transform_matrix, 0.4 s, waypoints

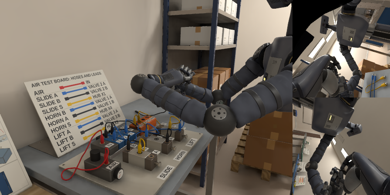R 458 -28 1081, 2 100 -6, -77 5 64, 0, tips 17 35 106, 19 55 107, 6 45 62, -10 43 56, -22 42 50. L 465 20 1054, -34 -78 -52, 76 10 -64, 13, tips 18 -28 106, 18 -67 108, 6 -44 75, -10 -40 66, -21 -39 59. Base. Camera 449 938 1251, 18 -95 -25, -98 -19 0
right matrix: -0.639 -0.769 0.017 0.458 -0.033 0.049 0.998 -0.028 -0.768 0.638 -0.057 1.081; gripper: 0.000; thumb: 0.017 0.035 0.106; index: 0.019 0.055 0.107; middle: 0.006 0.045 0.062; ring: -0.010 0.043 0.056; little: -0.022 0.042 0.050
left matrix: -0.554 0.761 -0.337 0.465 0.614 0.101 -0.783 0.020 -0.562 -0.640 -0.523 1.054; gripper: 0.013; thumb: 0.018 -0.028 0.106; index: 0.018 -0.067 0.108; middle: 0.006 -0.044 0.075; ring: -0.010 -0.040 0.066; little: -0.021 -0.039 0.059
base: 0.000 0.000 0.000

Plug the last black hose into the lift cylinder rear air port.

right matrix: -0.626 -0.763 -0.164 0.441 -0.140 -0.097 0.985 -0.015 -0.767 0.640 -0.046 1.053; thumb: 0.018 0.053 0.096; index: 0.024 0.036 0.091; middle: 0.006 0.044 0.063; ring: -0.010 0.043 0.055; little: -0.021 0.041 0.051
left matrix: -0.554 0.761 -0.337 0.466 0.614 0.100 -0.783 0.019 -0.562 -0.640 -0.523 1.054; gripper: 0.012; thumb: 0.018 -0.027 0.106; index: 0.018 -0.067 0.107; little: -0.021 -0.040 0.059
base: 0.000 0.000 0.001
